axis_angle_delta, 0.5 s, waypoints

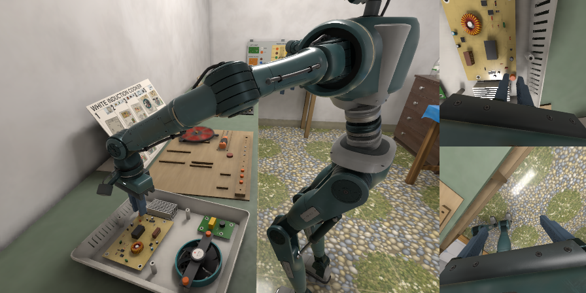R 378 -282 982, 0 0 -100, 0 -100 0, 110. L 358 643 823, 0 0 -100, 99 12 0, 17. Base. Camera -131 849 1275, 58 -66 -47, -75 -66 -1

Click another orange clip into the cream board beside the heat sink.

right position: 0.0 0.0 0.0
left position: 0.0 0.0 -0.1; rotation: -0.40 0.70 -0.59 0.1; gripper: 0.6
